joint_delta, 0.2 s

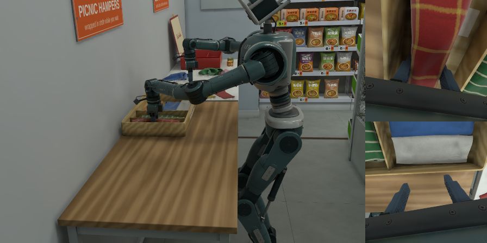R joints 76 60 -70 110 86 -99 39, 429 -277 182, 1 1 -100, 17 -99 -1, 70. L joints 68 8 -71 54 63 -89 42, 573 65 37, 0 0 -100, 0 -100 0, 49. Torso joints 418. Base. Camera 159 1850 706, 14 -93 -34, -99 -14 -4

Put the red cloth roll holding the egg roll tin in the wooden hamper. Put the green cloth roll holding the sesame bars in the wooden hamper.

L498499500498499502499498 B500500500
